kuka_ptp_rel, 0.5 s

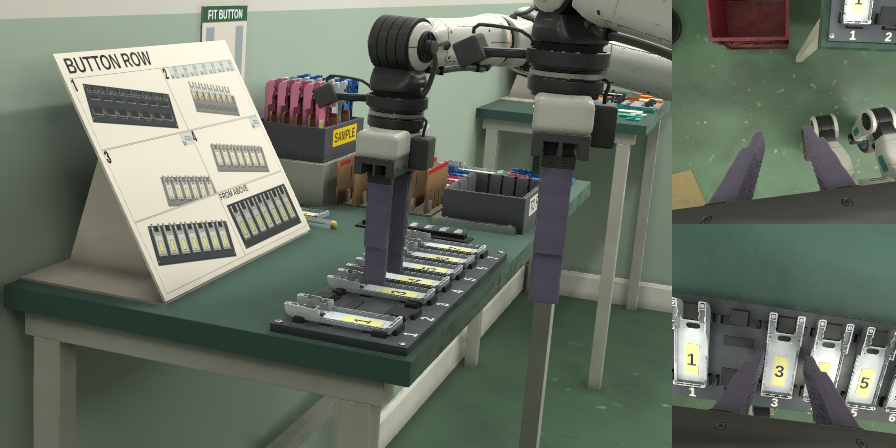R joints 100 3 -95 68 -79 90 -106, 506 21 41, 1 0 -100, -18 -98 0, 51. L joints 140 70 -117 126 -65 97 -126, 327 298 122, 0 0 -100, 0 -100 0, 51. Torso joints 220. Base. Camera 346 1271 379, 17 -96 -22, -98 -19 6

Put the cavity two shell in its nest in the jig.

R: PTP_REL {A1 4.84, A2 15.55, A3 -0.80, A4 14.16, A5 -0.52, A6 0.34, A7 -1.14}
L: PTP_REL {A1 -0.02, A2 0.09, A3 -0.02, A4 0.03, A5 -0.06, A6 -0.01, A7 -0.04}
